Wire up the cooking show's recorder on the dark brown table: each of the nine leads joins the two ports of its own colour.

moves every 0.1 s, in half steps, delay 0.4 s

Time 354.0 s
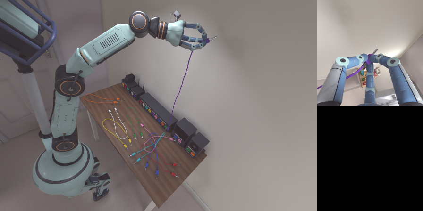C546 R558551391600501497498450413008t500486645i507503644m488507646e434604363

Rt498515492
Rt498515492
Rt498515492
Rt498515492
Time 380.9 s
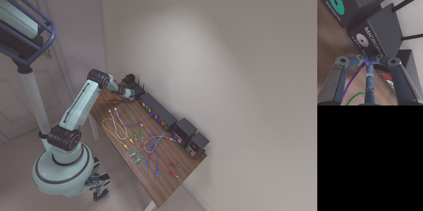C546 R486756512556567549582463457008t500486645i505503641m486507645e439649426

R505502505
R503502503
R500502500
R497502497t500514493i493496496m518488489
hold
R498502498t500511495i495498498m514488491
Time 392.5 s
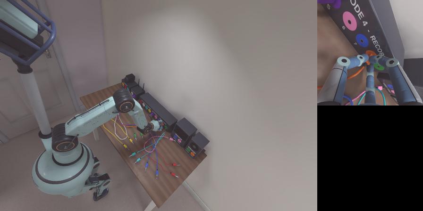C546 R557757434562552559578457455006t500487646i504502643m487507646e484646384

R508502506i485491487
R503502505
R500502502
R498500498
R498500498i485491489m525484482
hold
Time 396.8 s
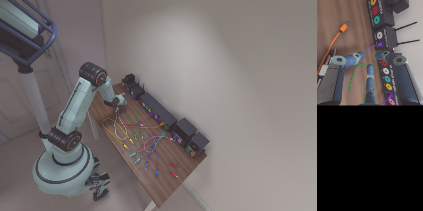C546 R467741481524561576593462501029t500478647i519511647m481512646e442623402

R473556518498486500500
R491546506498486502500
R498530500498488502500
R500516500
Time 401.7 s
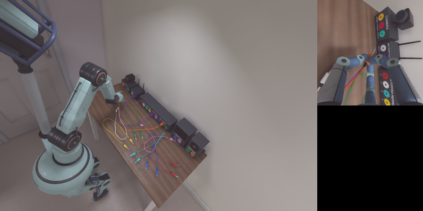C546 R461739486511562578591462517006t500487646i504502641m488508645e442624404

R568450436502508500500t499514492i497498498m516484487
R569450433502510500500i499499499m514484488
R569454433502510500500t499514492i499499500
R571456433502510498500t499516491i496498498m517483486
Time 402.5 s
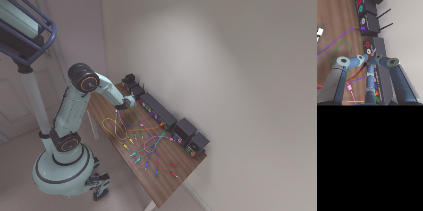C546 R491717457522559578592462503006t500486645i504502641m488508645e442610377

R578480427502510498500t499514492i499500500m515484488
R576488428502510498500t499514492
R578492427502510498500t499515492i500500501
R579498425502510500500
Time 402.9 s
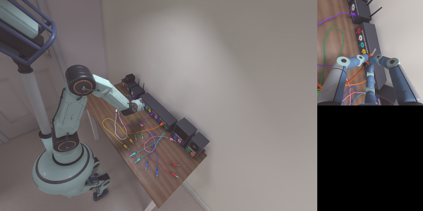C546 R508710442527557577592461496006t500486645i504502642m488508645e441607369

R578506425502510500500t499515492i500499500m515483487
R576512426502510498500t499515492i499499499
R576516426502510498500t499515492
R574522428502510498500t499515491
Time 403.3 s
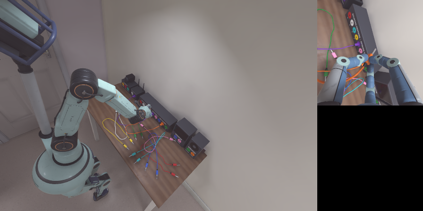C546 R523707428533556576591460490006t500486645i505502642m488508645e446608365

R576528430502510498500t499515491
R574532430502510498500t499516491i498498499m516482486
R571538431502510498500t499515492i499499500m515483487
R567542434502510498500t499517490i497498498m517482485
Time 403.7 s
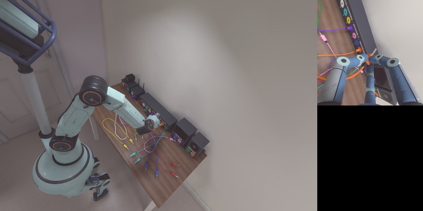C546 R540709412538555574590460484007t500486645i505503643m488508645e457612361

R567546434502510498500t499516491i498498499m516482486
R569548433502510498500t499516491
R570548435502510498500t499518490i496497498m518481484
R570550435502510498500t499520488i494496496m520480482
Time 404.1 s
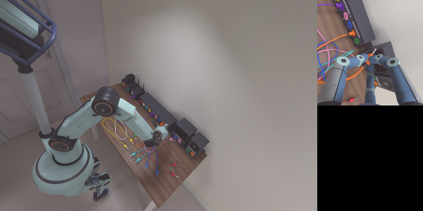C546 R558717395544553572588459476007t500487645i505503643m488508645e470620356

R568552436502510498500t499521487i492495495m521479480
R568550438502510498500t499521487i493495495
R572552437502512498500t499520488
R571554441502512498500t499519489i494496496m521479481
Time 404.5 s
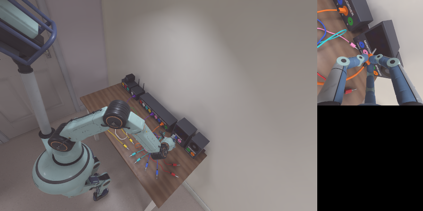C546 R572727382549552570586458471007t500487645i505503643m488508645e482632349

R570556445502510498500
R574560455502510498500
R567560471501510496500
R552552494501512496500t499519489
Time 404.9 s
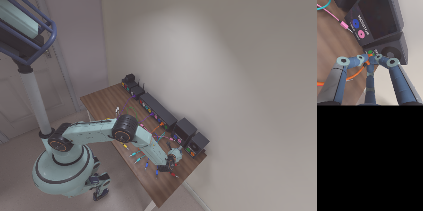C546 R590739367555550567583458463006t500487645i504502642m488507645e493647341

R533538511502512498500t499519489i495496497
R520526516502510498500t499519489
R511514512500508498500t499518490i497498499m519480483
Rt499514493i503500502m514484488
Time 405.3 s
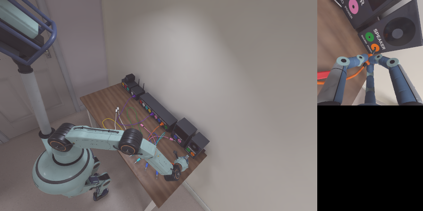C546 R604752358560548564580457458006t500487645i504502642m488507645e501666335

R500500502t499514492
Rt499516491i502500501m515483487
Rt499516491
Rt499516491i500500499
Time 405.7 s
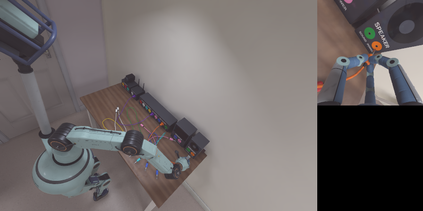C546 R609757361565547560576456452006t500486645i505502642m488507645e503673337

R500500502498500500500t499516491
R505500505495498505500t499516491
R508498506494498510500t499516491
R510498508492498510500t499516491i499500500
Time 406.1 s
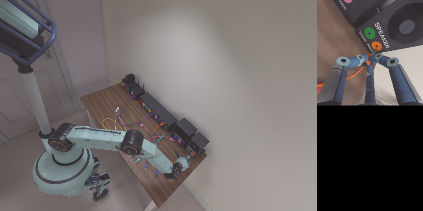C546 R609757361565547560576456452007t500486645i506502644m488507645e503672338

R510498508492498508500t499516491
R510500508t499516491
R510500508t499516491
R510500508t499516491
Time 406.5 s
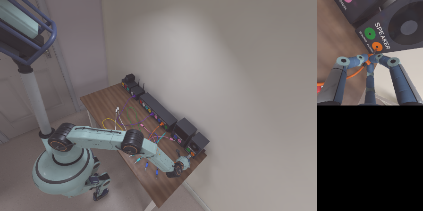C546 R610757362562552559578458454008t500486645i507503643m488507645e503672339

R511500512t499516491
R515500513t499516491
R518500515t499516491
R518500516t499516491
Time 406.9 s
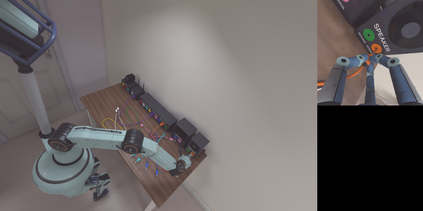C546 R612757364560555557580459456007t500486645i506503643m488507645e503674340

R519498520t499518490i497498499m517482486
R521500520t499520488i495497497m519481483
R521500520t499520487i493496495m522480481
R518502518t499520488
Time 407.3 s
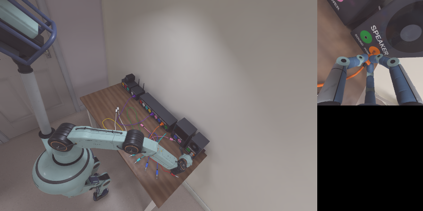C546 R615757366560556557580459456007t500486645i506503643m488507645e504677341

Rt499520488i493496496m520481483
Rt500518490i484492488m522488485
hold
hold
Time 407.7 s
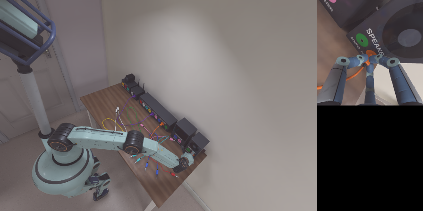C546 R617757369560556557580459456007t500487645i505502643m487507645e505680342

hold
R506502507i486493490
R503502505
R500502502
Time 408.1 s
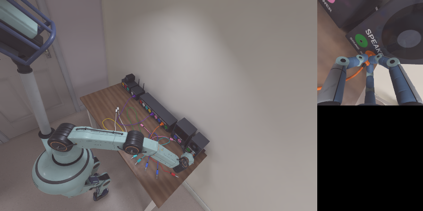C546 R618756369560556557580459456006t500486645i504501641m487507644e505681342

R496502499
R496502499m522486484
R498502498t500516492i490494493m519486487
Rt500517491i488493491m521485485
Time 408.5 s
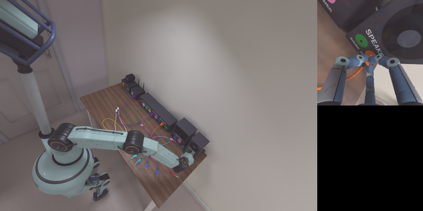C546 R618756369560556557580459456006t500486645i504502641m488507644e505680342

Rt500518490i487492490m522485484
Rt500514493i490494493m517488489
Rt500505498i497498498m506496497
R497498497t500499500i501501500m499500500
R492486494t500497500i503502500m497501500
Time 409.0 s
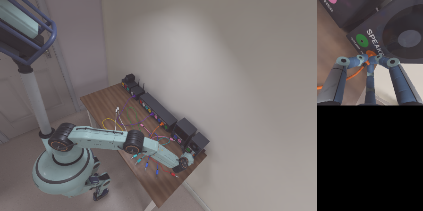C546 R617757369561555557580458456006t500487645i504502641m488508645e505679342

R487470489500496502500t500495500i505503501m496502500
R472452486498492502500t500493500i511506503m494503500
R457442491498488502500i511506504
R435446512498486502500i510506504m497501501
R417454531497486503500
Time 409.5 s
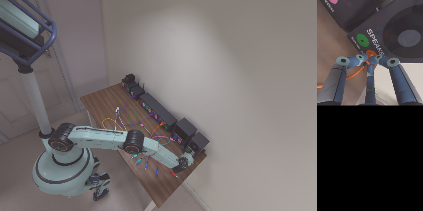C546 R617756369560555557580459456008t500485646i504502641m486509646e504678342

R407464543497486503500
R407474550499486504500i502501501
R406480556499484504500
R408482557497484503500
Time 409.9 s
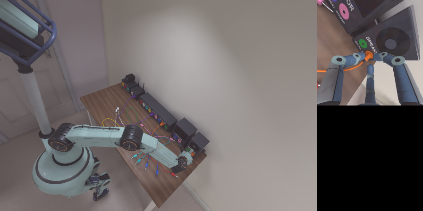C546 R607745367555557561583459463026t500478646i516509645m481512646e500663341

R406484558497486503500
R408486557497486505500
R407488560497484505500
R409490559498484502500
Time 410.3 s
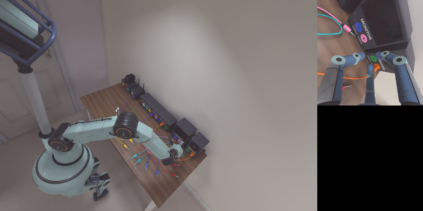C546 R587739377548559565587460472029t500478646i519511646m480512646e492645347

R409492559498486502500
R407494560497486503500
R405496560497484503500
R406498558497486503500
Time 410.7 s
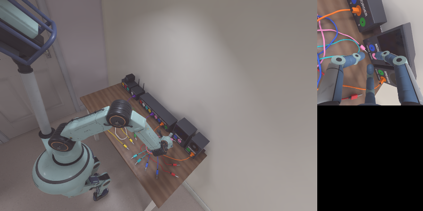C546 R566736389540561568590461482029t500478646i519511647m480512646e483633353

R406500558497486503500
R408502557498486502500
R410506557498486502500
R409508559497484503500
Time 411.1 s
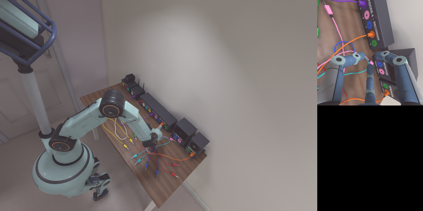C546 R548734400534563570592462490029t500478646i519511647m480512646e475625359

R407510560497484503500
R408512557498486502500
R408514557497486503500
R410516555497486503500
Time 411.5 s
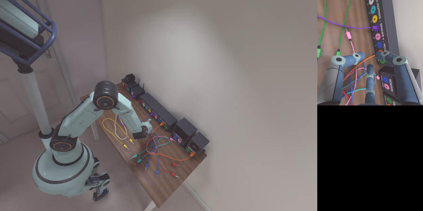C546 R525735414525565572593463501029t500478646i519511647m480512646e467620365

R408516557498486500500
R408520557498486500500
R410522557496486501500
R412522555497486503500
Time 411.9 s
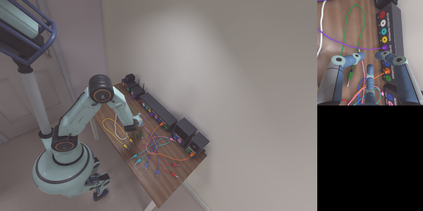C546 R504738427516567572593464512029t500478646i519511647m480512646e460617372

R408524555497486503500
R410528555498486500500
R414532554498486500500
R419540551496486501500
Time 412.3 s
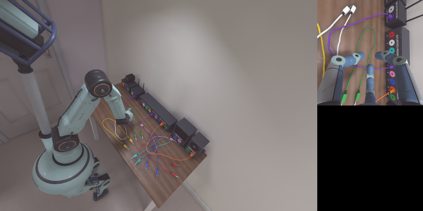C546 R484742439509569572591465522029t500478646i519511647m480512646e455617380

R439548538496486501500
R468552522498488500500
R488544509498488500500
R497532503498486500500
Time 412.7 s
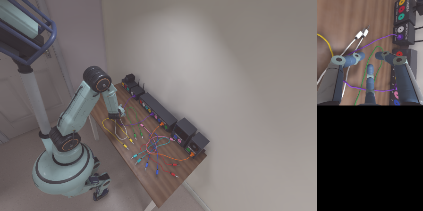C546 R464748451501571571588466532029t500478646i519511647m480512646e451620390

R500514500498492500500
hold
R500500500
hold
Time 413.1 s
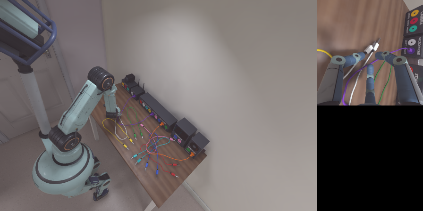C546 R455759457494573569585467542029t500478646i519511647m480512646e453628401

R500500502
R495502515
R492504528
R489510535500498500500
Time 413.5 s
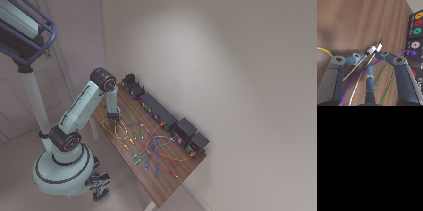C546 R455760457492573568583468545029t500478646i519511647m480512646e454629402

R489518533
R493524522
R498526509
R501516504
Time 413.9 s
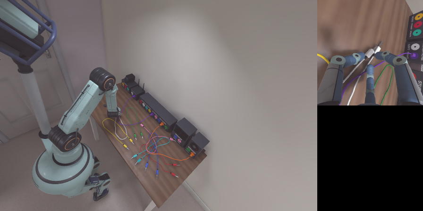C546 R454761461492573568583468545029t500478646i519511647m480512646e453630403

hold
hold
hold
R500504500t500505500i495497500m504497500
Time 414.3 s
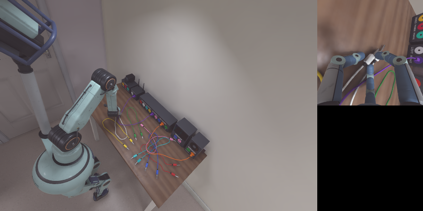C546 R452766465491573568583468546029t500478646i519511647m481512646e453635408

R502506500t500511500i490494500m510494500
R502506502
R502504502t500502499i496498498m503497498
Rt500508496i489494494m511492494
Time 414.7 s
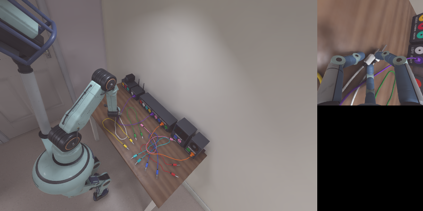C546 R452766465491573568583468546029t500478646i519511647m481512646e453635409

Rt500514493i483490489m518487488
R500502500t500517492i481489488m521486487
hold
hold
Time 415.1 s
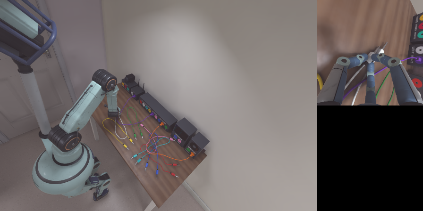C546 R453767465491573568583468546013t500485646i510506646m488509647e454636409

Ri485491490
R500504500
R500494498498502500500
R499480496500504500500
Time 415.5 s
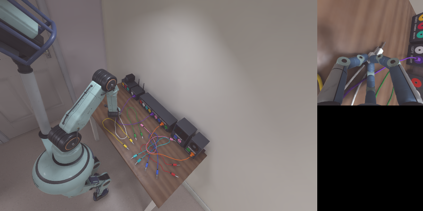C546 R453767465491573568583467545007t500487646i506504643m489509647e454636409

R501458494502510502500
R506440492506518501500t500511495i494496497m514489491
R521438493508526498500
R536444498510530498500
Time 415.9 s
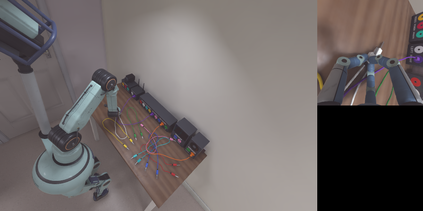C546 R453765465492573568583468545005t500486646i503502642m489509647e454635409

R554460504510530498500t500512494m515490491
R568474509512530497500
R572486512512532497500
R572492512509532496500t500513494i493496496m516489490
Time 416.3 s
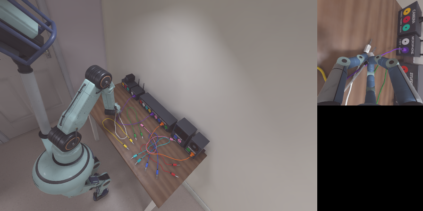C546 R456753464503569572589466530005t500486647i503502642m488508647e449626402

R571496513509532494500t500514492i491495494m518488488
R571500513511530493500t500516492i490494493m520487487
R571504517511532493500t500516491i489493492m521486486
R570508519509532494500
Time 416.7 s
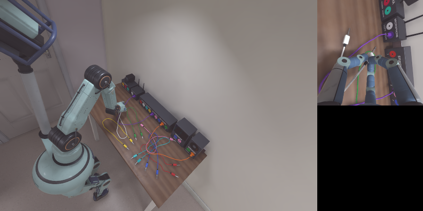C546 R471748466520563575593463506005t500486647i503502642m488509647e449624399

R564516522508530492500m520486486
R561524525508532492500
R547530526506530492500
R535536527505526493500
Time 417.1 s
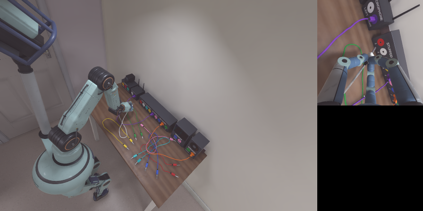C546 R487748469540556572590460482005t500487646i503502642m489509647e452629403

R521530522505520493500
R511522514503516495500
R506510507t500514493i491495494m517488488
Rt500511494i494496496m514489490
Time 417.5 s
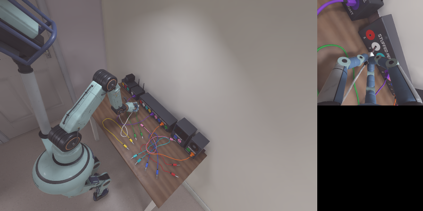C546 R500753475558550564581457460005t500487646i503502642m489509647e454637410

hold
hold
R498500500500502500500t500512494
R498498502497506503500
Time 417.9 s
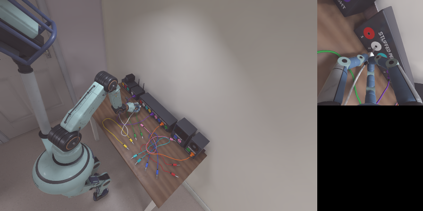C546 R502757477565547560576456452005t500486646i503502642m489509647e453644416

R501496504492510508500
R503496505494508508500
R506498507
R508500508
R510500508
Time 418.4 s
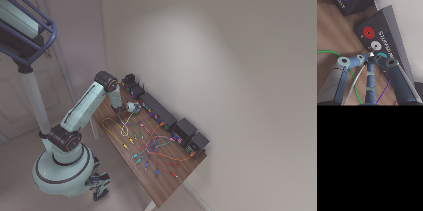C546 R503757477566548558575456451005t500486646i503502642m488509647e453644417

R510500508
hold
hold
hold
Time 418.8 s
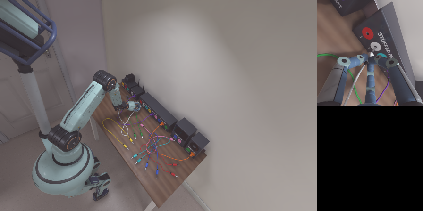C546 R503756478566552554575457450005t500486646i503502642m488509647e452643416

R508500506
R513500511
R516500515
R518500516
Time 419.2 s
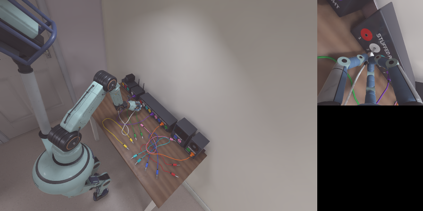C546 R505756480566552554575457450005t500486646i503502642m488509647e452643416

R520500518t500513494i493496496m516489490
R520498518t500514493i492495495m518488489
R518500515t500516492i490494494m520487487
R513500511t500517491i489494493m521487486
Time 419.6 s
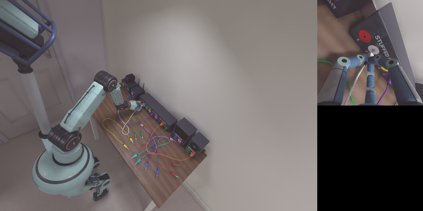C546 R507756481566552554575457450005t500486646i502502642m488508647e453644416

Ri490494493
hold
hold
R508502506
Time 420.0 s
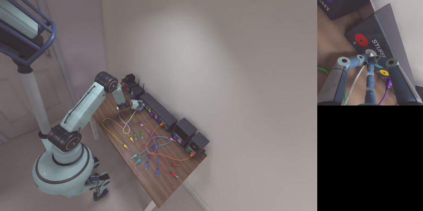C546 R510756484566553554575457450004t500486646i502501641m488508647e454645417

R503502503
R500502500
R497502497
R497500497
Rt500514493i492495495m518488489
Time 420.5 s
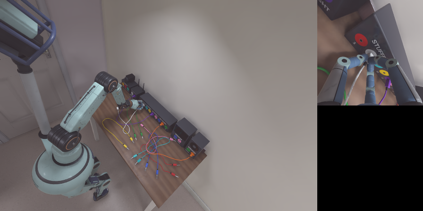C546 R510756484566553554575457450004t500486646i502501641m488508647e454645417

Rt500516492i490494493m519487487
Rt500516491i489493492m520486486
Rt500512494i491495494m516489490
Rt500504498i497498498m505496497
R497496497t500499500i501501500m499501500
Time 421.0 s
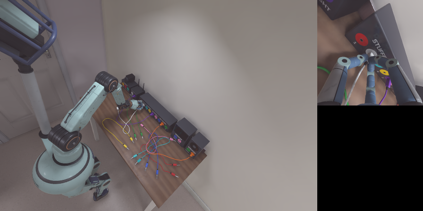C546 R509756484566552554575457450005t500487646i503502642m489509647e454645417

R492486494t500497500i503502500m497502500
R485470487498496502500t500495500i505503501m496502500
R475454481498488502500t500491499i513507503m492503499
R473442479498480502500t500494500i513507504m494502500
R467444479497472505500i511506503m496501499
R458448477495466507500i507504502m499499500
R448454477494464508500
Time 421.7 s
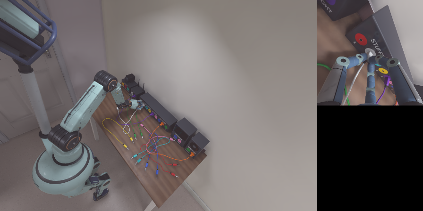C546 R508753482565553555576458451011t500483647i505503642m486511647e453642415

R444460478493464506500
R438470481493464506500
R436480480493462506500
R434492480493462506500
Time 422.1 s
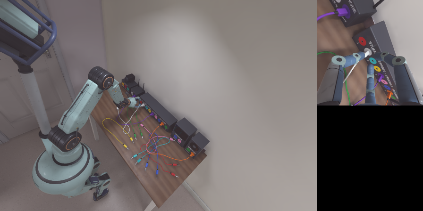C546 R501743478554555563584459464027t500477647i516510646m481512647e450629404

R433504482493464504500
R434518482493464504500
R439530483491464504500
R443538484491464504500
